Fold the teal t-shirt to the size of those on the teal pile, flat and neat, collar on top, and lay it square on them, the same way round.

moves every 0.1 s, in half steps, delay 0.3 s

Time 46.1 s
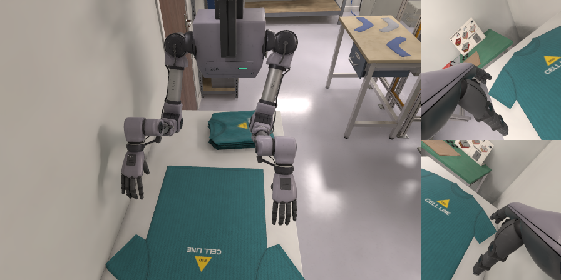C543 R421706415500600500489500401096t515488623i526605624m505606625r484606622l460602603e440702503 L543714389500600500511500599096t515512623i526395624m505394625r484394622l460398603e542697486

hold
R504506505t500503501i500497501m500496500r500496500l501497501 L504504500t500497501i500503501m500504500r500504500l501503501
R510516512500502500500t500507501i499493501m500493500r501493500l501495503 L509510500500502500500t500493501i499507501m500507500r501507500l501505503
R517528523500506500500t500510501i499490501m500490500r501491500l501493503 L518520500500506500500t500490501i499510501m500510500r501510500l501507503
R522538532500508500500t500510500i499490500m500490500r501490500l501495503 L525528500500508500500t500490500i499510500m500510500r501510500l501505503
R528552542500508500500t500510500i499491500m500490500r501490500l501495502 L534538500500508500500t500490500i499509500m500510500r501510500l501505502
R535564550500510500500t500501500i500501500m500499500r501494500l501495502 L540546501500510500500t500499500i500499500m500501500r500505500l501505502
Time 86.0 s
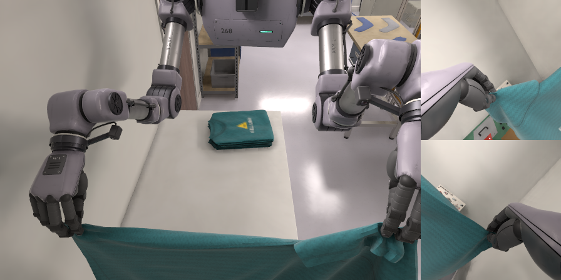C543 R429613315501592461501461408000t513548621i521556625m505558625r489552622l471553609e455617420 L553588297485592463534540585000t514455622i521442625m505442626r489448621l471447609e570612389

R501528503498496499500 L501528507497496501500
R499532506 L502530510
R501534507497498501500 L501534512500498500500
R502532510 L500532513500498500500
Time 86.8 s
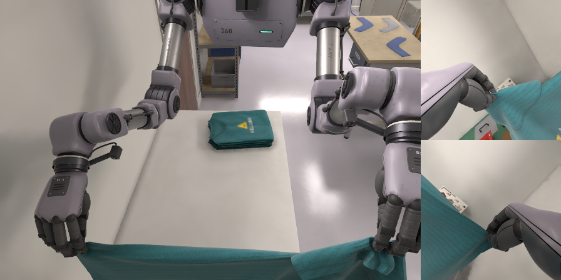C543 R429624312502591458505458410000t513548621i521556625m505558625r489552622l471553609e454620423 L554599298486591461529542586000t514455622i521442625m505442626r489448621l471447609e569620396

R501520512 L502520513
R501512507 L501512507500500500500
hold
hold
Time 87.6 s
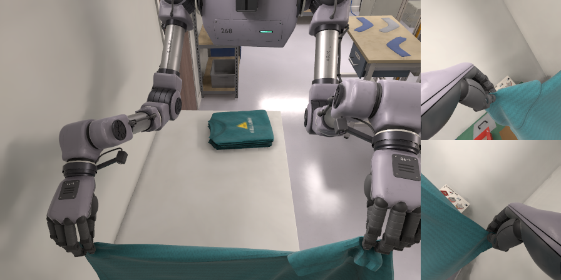C543 R429630316503591458506458410000t513548621i521556625m505558625r489552622l471553609e454625427 L554606302487591460528542586000t514455622i521442625m505442626r489448621l471447609e570625401

hold
B499500500
B493497500
B483492500
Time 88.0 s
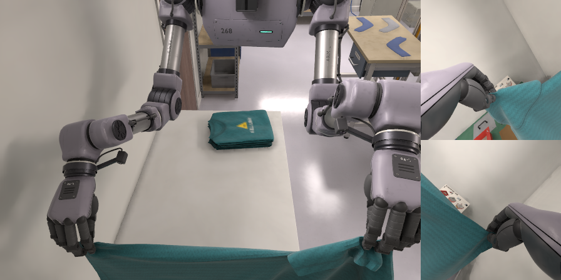C543 R429631316503591458506458410000t513548621i521556625m505558625r489552622l471553609e454625427 L554606302487591460529542586000t514455622i521442625m505442626r489448621l471447609e570625401

B471487500
B460482499
B452478499
B445475500
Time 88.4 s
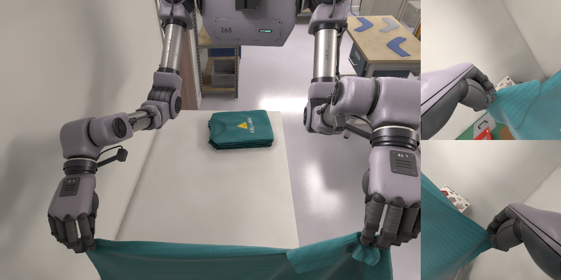C543 R429630319503591458506458410000t513548621i521556625m505558625r489552622l471553609e454625431 L553605305487591460529542586000t514455622i521442625m505442626r489448621l471447609e569625405

B442473500
B441473500
B443474499
B446476499
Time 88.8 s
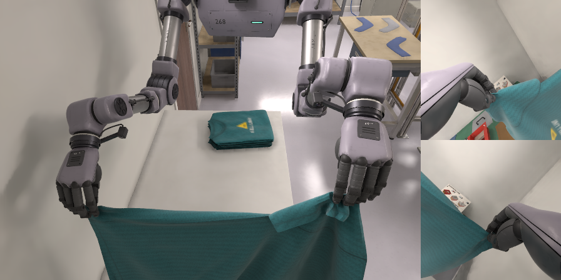C543 R424630340502591458506458410000t513548621i521556625m505558625r489552622l471553609e449625452 L549605326487591460529542586000t514455622i521442625m505442626r489448621l471447609e565625426

B452478500
B459482500
B469486500
B480491500
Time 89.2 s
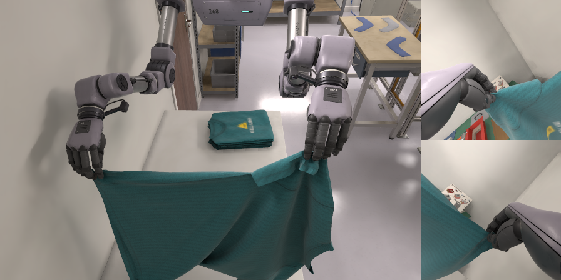C543 R418631367502591458506458410000t513548621i521556625m505558625r489552622l471553609e444625479 L543606353487591460529542586000t514455622i521442625m505442626r489448621l471447609e559625452

hold
hold
hold
hold
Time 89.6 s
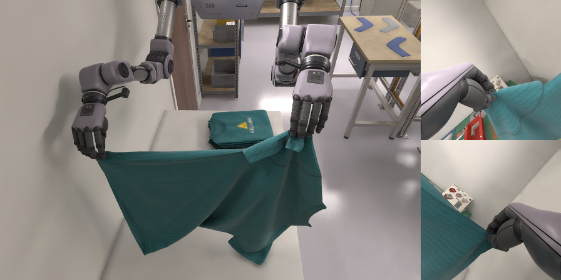C543 R416631383502591458506458410000t513548621i521556625m505558625r489552622l471553609e441625494 L540606368487591460529542586000t514455622i521442625m505442626r489448621l471447609e556625468

hold
hold
hold
L500500500
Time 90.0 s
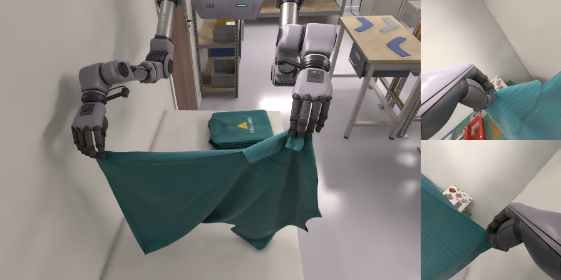C543 R416631382502591458506458410000t513548621i521556625m505558625r489552622l471553609e441625494 L540606368487591460529542586000t514455622i521442625m505442626r489448621l471447609e556625467

hold
hold
hold
hold
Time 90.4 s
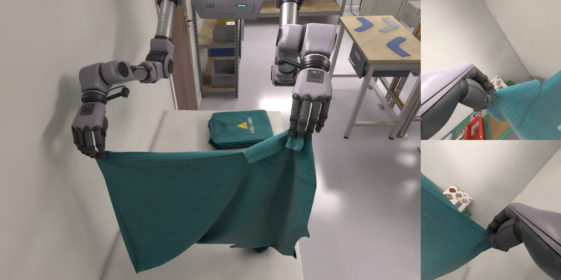C543 R416631382502591458506458410000t513548621i521556625m505558625r489552622l471553609e441625494 L540606368487591460529542586000t514455622i521442625m505442626r489448621l471447609e556625468

hold
hold
hold
hold
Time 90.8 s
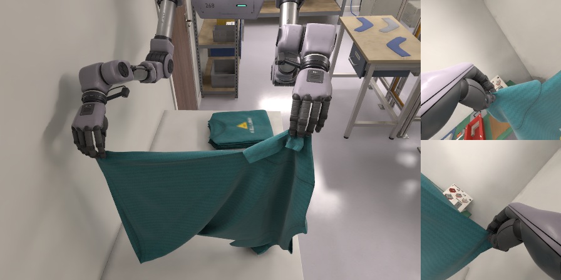C543 R416631382502591458506458410000t513548621i521556625m505558625r489552622l471553609e441625494 L540606368487591460529542586000t514455622i521442625m505442626r489448621l471447609e556625468

hold
hold
hold
hold
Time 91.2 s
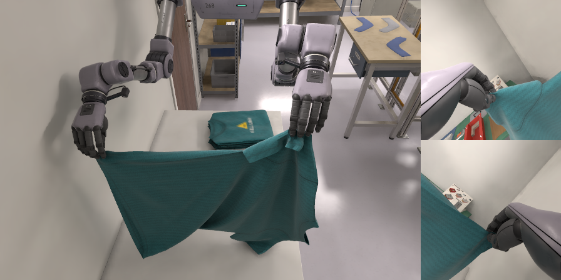C543 R416631382503591458506458410000t513548621i521556625m505558625r489552622l471553609e441625494 L540606368487591460529542586000t514455622i521442625m505442626r489448621l471447609e556625468

hold
hold
hold
hold
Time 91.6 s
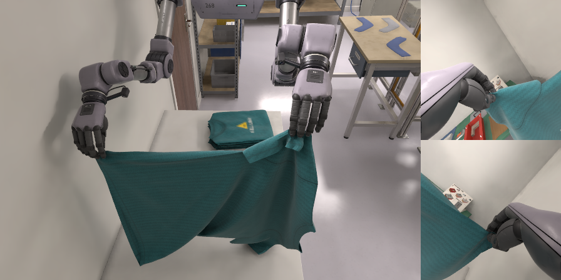C543 R416631382502591458506458410000t513548621i521556625m505558625r489552622l471553609e441625494 L540606368487591460529542586000t514455622i521442625m505442626r489448621l471447609e556625468

hold
hold
hold
hold
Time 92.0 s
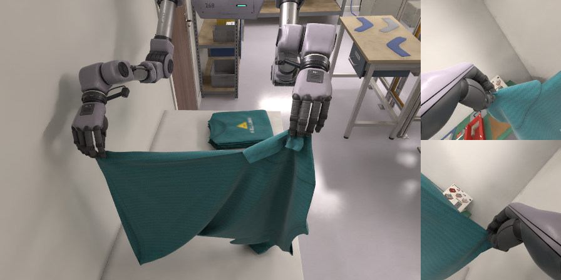C543 R416631382502591458506458410000t513548621i521556625m505558625r489552622l471553609e441625494 L540606368487591460529542586000t514455622i521442625m505442626r489448621l471447609e556625468

hold
hold
hold
hold
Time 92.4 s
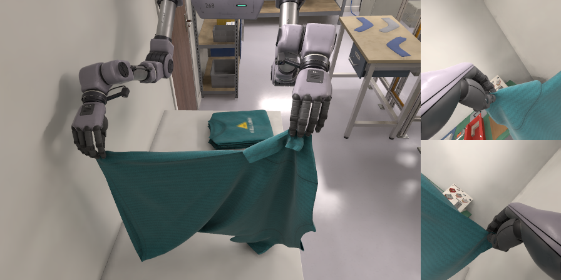C543 R416631382502591458506458410000t513548621i521556625m505558625r489552622l471553609e441625494 L540606368487591460529542586000t514455622i521442625m505442626r489448621l471447609e556625468

hold
hold
hold
hold
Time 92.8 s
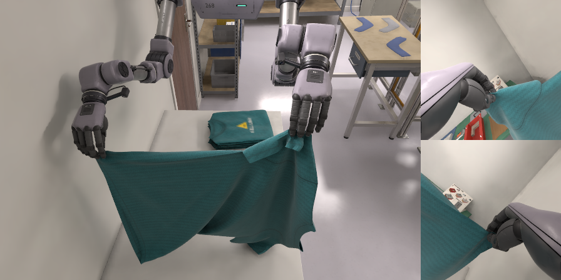C543 R416631382502591458506458410000t513548621i521556625m505558625r489552622l471553609e441625494 L540606368487591460529542586000t514455622i521442625m505442626r489448621l471447609e556625468

hold
hold
hold
hold
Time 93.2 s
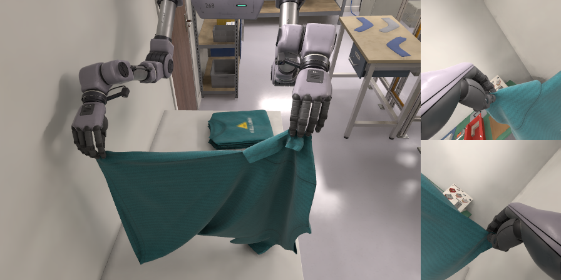C543 R416631382502591458506458410000t513548621i521556625m505558625r489552622l471553609e441625494 L540606368487591460529542586000t514455622i521442625m505442626r489448621l471447609e556625468

hold
hold
hold
hold
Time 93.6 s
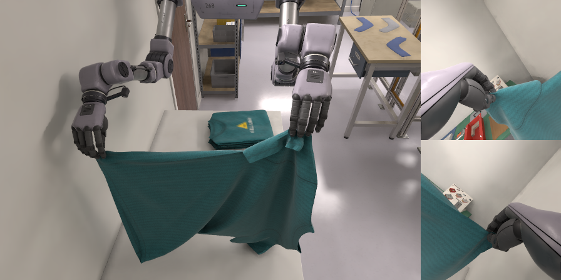C543 R416631382502591458506458410000t513548621i521556625m505558625r489552622l471553609e441625494 L540606368487591460529542586000t514455622i521442625m505442626r489448621l471447609e556625468

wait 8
R499502502 L499500502
R502506510 L502506510
R502514517 L503514520
R503520524 L504520527500502500500
R504520527 L503522529
R505522530 L504524531
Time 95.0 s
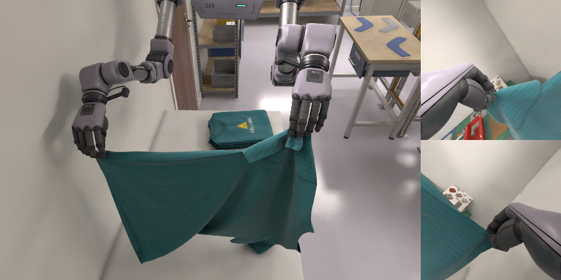C543 R416631383502591458506458410000t513548621i521556625m505558625r489552622l471553609e441625495 L540606369487591460529542586000t514455622i521442625m505442626r489448621l471447609e556626468

R503524533 L505526534500502500500
R504528539 L505530541
R505534541 L507534547500502500500
R506538548 L507538551500502500500
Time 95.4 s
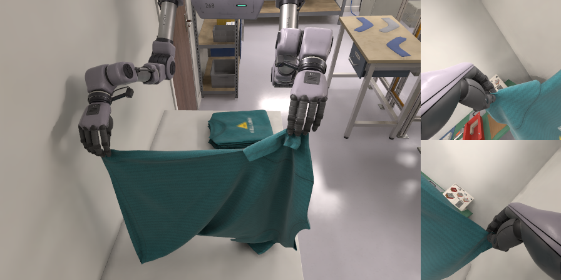C543 R417635389502591458506458410000t513548621i521556625m505558625r489552622l471553609e442630500 L541611375486591460530542586000t514455622i521442625m505442626r489448621l471447609e558631474

R506540553 L508542554500504500500
R507542556 L506546557
R506546557 L506548562502504501500
R506548562 L507552567502506501500
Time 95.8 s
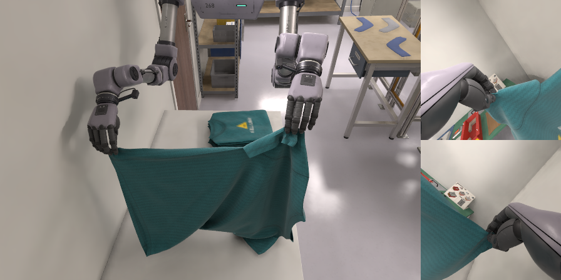C543 R418642398502591458506458410000t513548621i521556625m505558625r489552622l471553609e443637510 L542618385486590460531543585000t514455622i521442625m505442626r489448621l471447609e561638484

R508548563 L510552566500506500500
R507548565 L510552566500504500500
R506550566 L509554568503504499500
R506548562503498499500 L508552566503506499500
